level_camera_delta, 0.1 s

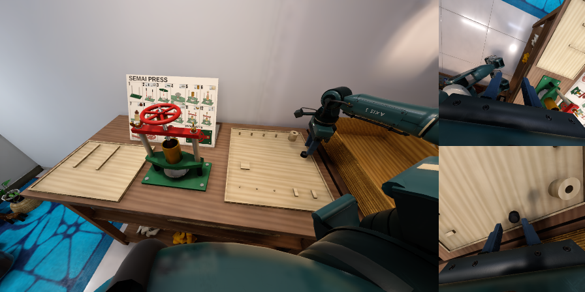R 365 402 438, 1 100 -1, 29 1 96, 41. L -368 164 78, 0 100 0, 1 0 100, 42. Base. Head -24 42. Camera 465, 0 67 74, 100 0 0

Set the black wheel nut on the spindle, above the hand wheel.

R500503501 L500500500
